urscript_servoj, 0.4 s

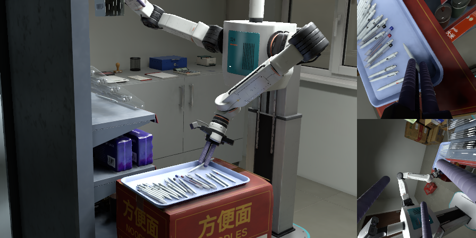R joints 126 68 86 92 131 85 -45, 567 -228 1418, 17 91 -37, 85 -32 -41, 116. L joints 109 47 35 125 17 62 62, 562 230 818, 54 4 -84, -35 -90 -27, 12. Torso joints 761. Camera 1714 1500 1436, -61 -75 -25, -78 63 2
servoj([2.1939, 1.1945, 1.5094, 1.6031, 2.2943, 1.4871, -0.7925]) # right
rq_move(0) # right
servoj([1.9088, 0.8143, 0.6115, 2.1872, 0.2979, 1.0787, 1.0907]) # left
rq_move(228) # left
set_torso([0.761])

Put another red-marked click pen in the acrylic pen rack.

servoj([1.9843, 0.8168, 0.6201, 2.2077, 0.3883, 1.0813, 1.0374]) # left
rq_move(231) # left
